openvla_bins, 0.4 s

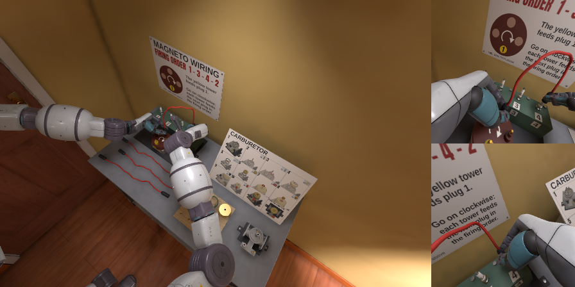R -112 -87 1006, -31 -24 92, 95 -12 28, 2, tips 22 43 153, 24 75 156, 9 56 79. L -277 -74 1028, 69 42 60, 1 81 -58, 2, tips 21 -42 153, 24 -74 155, 9 -55 78. Base. Camera 953, 8 -56 -83

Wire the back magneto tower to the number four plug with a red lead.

127 130 133 128 128 128 0 129 137 123 130 118 123 128 128 128 129 131 133 128 128 128 0 130 119 124 130 137 124 128 128 128 128 128 128
